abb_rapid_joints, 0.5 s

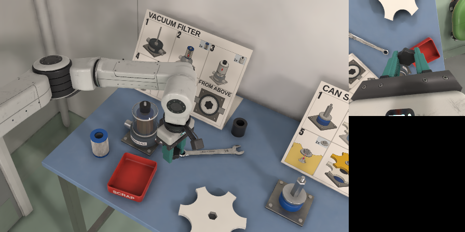R joints -12 77 80 84 -76 -98 -147, 778 -278 185, 0 0 -100, -98 22 0, 36. Torso joints 499. Camera 185 -575 1065, 60 31 -74, 51 -86 6
MoveAbsJ [-11.9,77.1,80.4,84.1,-76.0,-98.1,-147.5], vmax, fine, tool0;
g_MoveTo 36.0;
Set_torso [498.8];

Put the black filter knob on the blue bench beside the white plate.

MoveAbsJ [-10.2,67.9,88.0,79.0,-67.6,-87.7,-142.3], vmax, fine, tool0;
g_MoveTo 0.2;
